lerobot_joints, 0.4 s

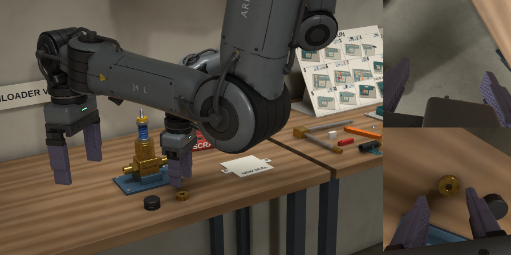R joints 4 23 -23 78 -50 -62 75, 382 -239 906, 4 -1 -100, 9 100 -1, 48. L joints 6 -3 -20 95 -4 -102 24, 440 90 1072, 0 0 -100, 0 -100 0, 94. Torso joints 729. Base. Camera -50 794 1421, 34 -88 -33, -94 -34 -5
{"right_j1.pos": 4.3, "right_j2.pos": 22.6, "right_j3.pos": -23.3, "right_j4.pos": 77.8, "right_j5.pos": -49.7, "right_j6.pos": -61.8, "right_j7.pos": 75.1, "right_grip.pos": 51, "left_j1.pos": 5.8, "left_j2.pos": -3.0, "left_j3.pos": -19.8, "left_j4.pos": 95.1, "left_j5.pos": -4.2, "left_j6.pos": -101.6, "left_j7.pos": 24.1, "left_grip.pos": 100, "t1.pos": 728.7, "forward.pos": 0.0, "left.pos": 0.0, "turn_left.pos": 0.0}

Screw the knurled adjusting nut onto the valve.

{"right_j1.pos": 5.6, "right_j2.pos": 24.4, "right_j3.pos": -29.0, "right_j4.pos": 75.3, "right_j5.pos": -44.3, "right_j6.pos": -57.2, "right_j7.pos": 68.4, "right_grip.pos": 51, "left_j1.pos": 5.8, "left_j2.pos": -3.0, "left_j3.pos": -19.8, "left_j4.pos": 95.1, "left_j5.pos": -4.2, "left_j6.pos": -101.6, "left_j7.pos": 24.1, "left_grip.pos": 100, "t1.pos": 728.7, "forward.pos": 0.0, "left.pos": 0.0, "turn_left.pos": 0.0}
